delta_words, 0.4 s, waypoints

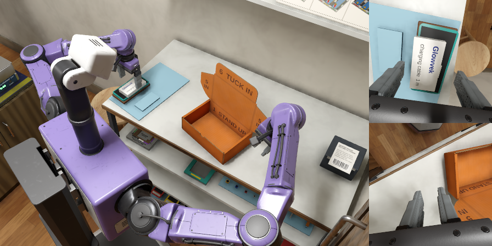R 255 959 689, -17 97 20, -65 -26 72, 28. L -231 1053 1114, 1 100 0, -75 1 66, 92. Base. Camera 1131, 0 77 64, 100 0 0

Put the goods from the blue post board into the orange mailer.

R near 1 L down 52 tipaway 0 B500500500
